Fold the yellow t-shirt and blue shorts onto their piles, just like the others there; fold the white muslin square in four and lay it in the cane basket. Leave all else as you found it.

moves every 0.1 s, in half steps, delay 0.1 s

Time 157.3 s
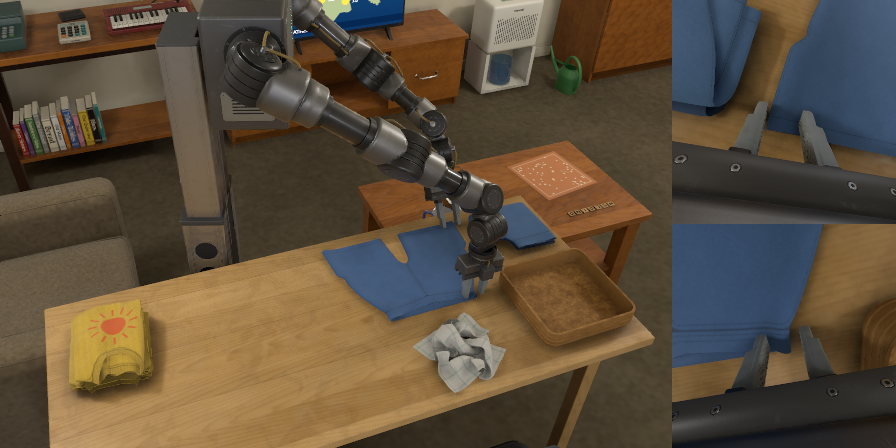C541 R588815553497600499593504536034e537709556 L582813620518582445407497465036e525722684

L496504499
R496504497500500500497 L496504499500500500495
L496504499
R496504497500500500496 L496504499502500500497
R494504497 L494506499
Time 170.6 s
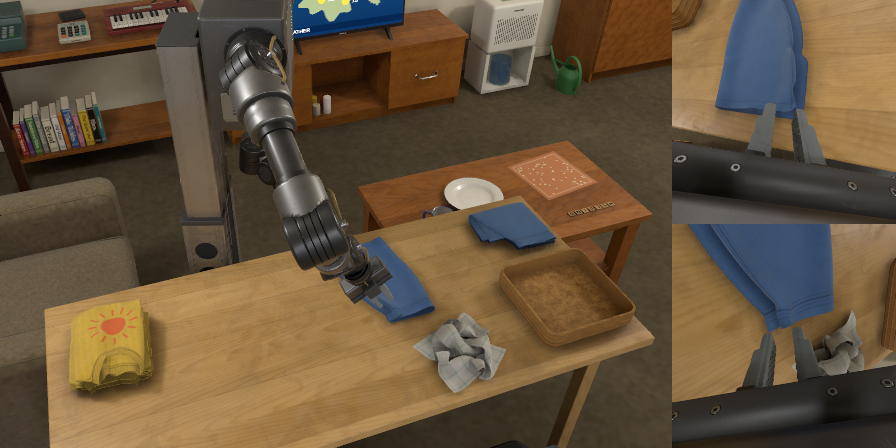C541 R529798531547586518581449531021e490693471 L490798595559564451419551469020e442752691

hold
hold
R506500503496494501500 L509496509501498504500
R509500505493486503500 L518492519501496510500
R511498506492482503500 L525488526502494512500
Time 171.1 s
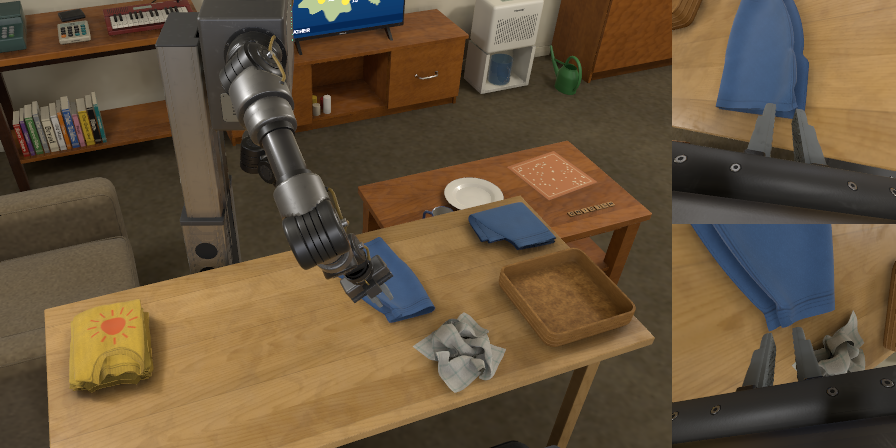C541 R529798531546587518581451532021e491692471 L490797595558565451419550469020e443752692

R511500506491482505500 L526488528502492514500
R511500506489480505500 L528488528502492514500
R511500506489480505503 L530488531502492514500
R511500508489478506500 L532486533502492516500
R513500508489478506500 L533486535501492518500
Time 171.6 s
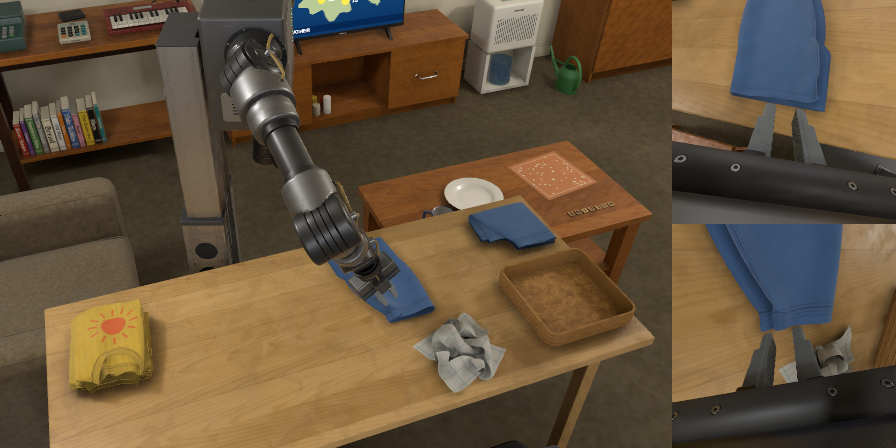C541 R532798533540590518576457549021e496691472 L497794602553572456416540464020e446752696

R513500508489476506500 L535486537503490519500
R513500508487474506500e538490518 L535486537503490519500
R513498508487474506500e542488520 L537484538501490518500
R513500508487474506500 L537484540501490520500
R511500508487474506500 L539484540503490521500
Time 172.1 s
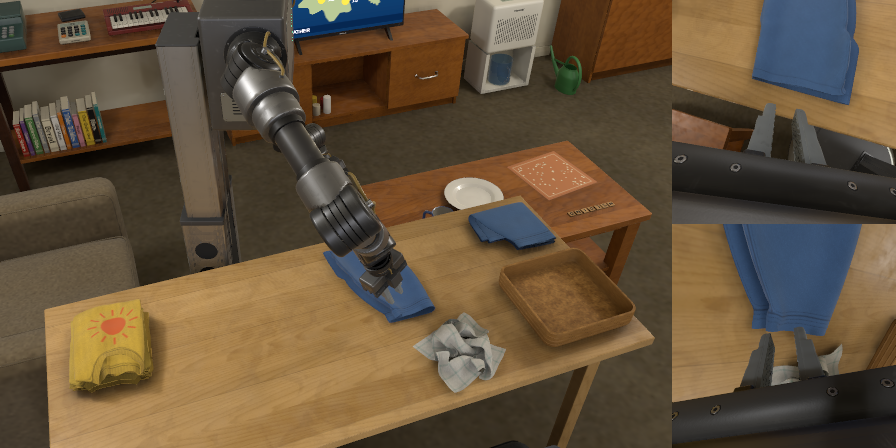C541 R535797535531594516565467569024e504688476 L506791612544581461413526458020e453751701

R511500508487474506500 L539482538503490521500
R511498506487476506500 L535482535501492518500
R507500505489476506500 L531484535502492516500
R506500503489476506503 L529488538504492515500
R508500503487474506500 L536486544506490513500
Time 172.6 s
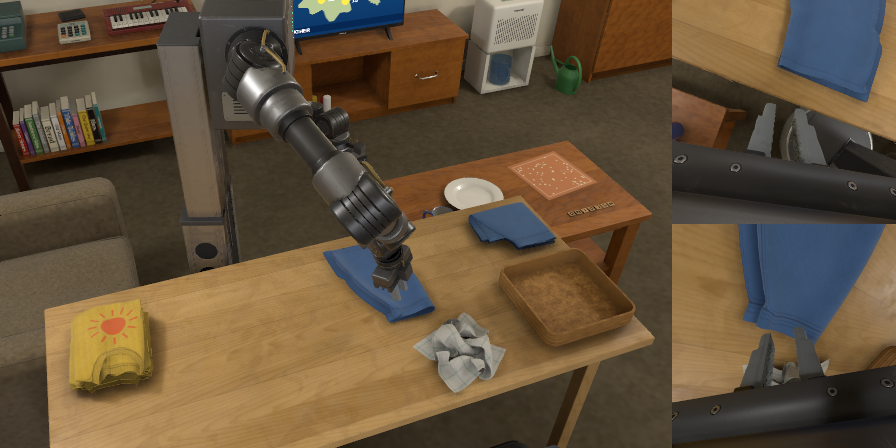C541 R538797537523597512549478584024e512687481 L515786621532588465414512451020e439751690

R511500506487472506500 L542486546506490511500e510498433
R511502508487470508500 L548484547507492507500e536506477
R511502510489470508500 L546482547508492503500e543510498
R507506507491468507500 L544480547510492501500e547510509
R503508505493468505500 L540480544510492501500e545508509
